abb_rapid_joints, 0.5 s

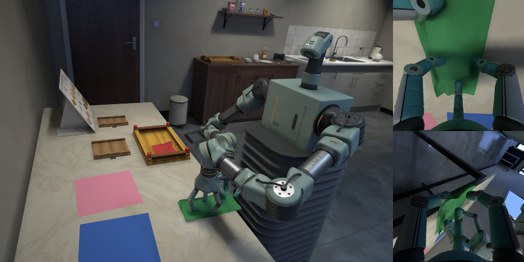R joints 27 38 -66 136 48 -64 30, 328 20 13, 29 75 -60, 22 56 80, 35, tips 0 -25 146, 22 13 146, -22 13 146. L joints 69 20 -82 101 109 -116 56, 456 47 15, 0 0 -100, -48 88 0, 60, tips 0 38 147, 33 -19 146, -33 -19 146. Torso joints 340. Base. Camera 866 716 693, -42 -80 -43, -90 42 9
T_ROB_R: MoveAbsJ [26.6,38.0,-65.8,136.3,47.9,-63.9,30.2], vmax, fine, tool0;
T_ROB_R: g_MoveTo 34.8;
T_ROB_R: Set_thumb [0.0,-25.0,146.4];
T_ROB_R: Set_index [21.9,13.0,146.4];
T_ROB_R: Set_middle [-22.3,13.0,146.3];
T_ROB_L: MoveAbsJ [68.8,20.2,-81.5,101.4,109.1,-115.8,56.0], vmax, fine, tool0;
T_ROB_L: g_MoveTo 60.0;
T_ROB_L: Set_thumb [0.0,37.8,146.7];
T_ROB_L: Set_index [33.3,-18.8,146.5];
T_ROB_L: Set_middle [-32.8,-19.1,146.4];
Set_torso [340.1];
Set_base [0.0,0.0,0.0];

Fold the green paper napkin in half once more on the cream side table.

T_ROB_R: MoveAbsJ [26.6,37.3,-65.9,136.4,47.7,-64.7,30.8], vmax, fine, tool0;
T_ROB_R: g_MoveTo 19.4;
T_ROB_R: Set_thumb [0.0,-17.1,146.4];
T_ROB_R: Set_index [14.5,8.6,146.4];
T_ROB_R: Set_middle [-15.0,9.3,146.3];
T_ROB_L: MoveAbsJ [68.7,20.2,-81.6,101.2,109.0,-115.7,55.9], vmax, fine, tool0;
T_ROB_L: g_MoveTo 60.8;
T_ROB_L: Set_thumb [0.0,38.1,146.8];
T_ROB_L: Set_index [33.3,-18.9,147.5];
T_ROB_L: Set_middle [-33.5,-19.2,146.6];
Set_base [0.0,0.1,0.0];
